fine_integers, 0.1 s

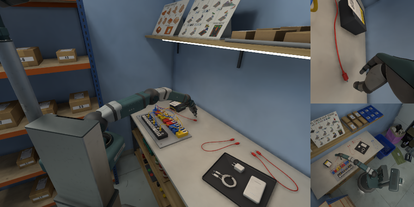R 736 -460 67, 0 -47 -88, 100 -4 2, 16, tips 15 25 124, 15 68 126, 6 44 75. Base. Camera -438 -438 742, 86 25 -45, 26 -96 -3
73577,-45995,6684,19877,19056,-4765,1612,1495,2491,12434,1528,6823,12566,614,4384,7454,0,0,0

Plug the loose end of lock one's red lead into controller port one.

73566,-46175,5624,19672,19127,-4949,1586,1511,2485,12431,1514,6850,12564,608,4377,7437,-1,0,0
